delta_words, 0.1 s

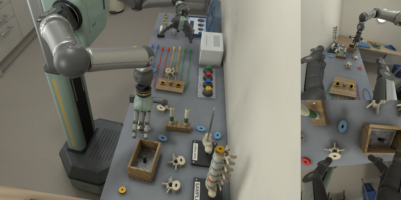R -30 858 791, -1 100 -9, -13 -9 -99, 92, tips 0 -58 145, 23 103 129, 0 51 146, -23 103 129. L 134 697 1238, -19 7 -98, -98 -12 18, 126, tips 0 76 145, 23 -74 147, 0 -74 147, -23 -74 147. Camera 1781, 0 68 73, 100 0 0

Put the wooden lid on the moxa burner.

R right 7 down 5 away 54 tipaway 1 ccw 5 tipright 5 close 16t500507500i500499501m500489501r500499501 L right 0 tipaway 0
